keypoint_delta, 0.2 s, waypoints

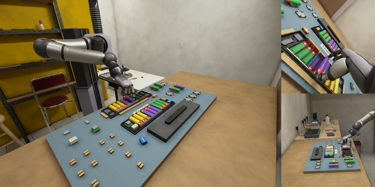R -75 294 573, 1 100 0, 73 -1 -68, 41, tips 13 4 105, 13 76 106, 5 38 53, -8 35 47. Base. Camera 350, -2 44 90, 100 4 0

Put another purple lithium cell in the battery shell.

R500506500511500490489500511t501510500i500490501m500500501r500499501 B500500500
